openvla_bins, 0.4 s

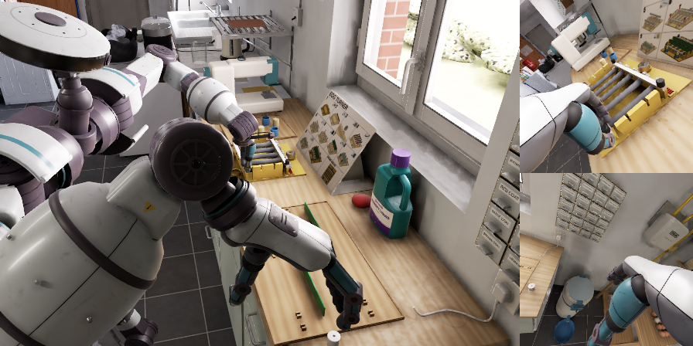R 41 172 571, -1 85 52, 99 9 -14, 119, tips 21 -14 152, 30 130 154, 6 130 155. L -49 -32 1680, -2 86 52, 7 52 -85, 25, tips 22 -36 153, 30 -80 155, 6 -81 154. Base. Camera 922, 1 -85 -52

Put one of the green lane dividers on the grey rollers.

128 128 128 128 128 128 255 128 128 128 128 128 128 128 128 128 129 120 121 128 128 128 48 128 127 128 128 129 128 128 129 128 128 128 128
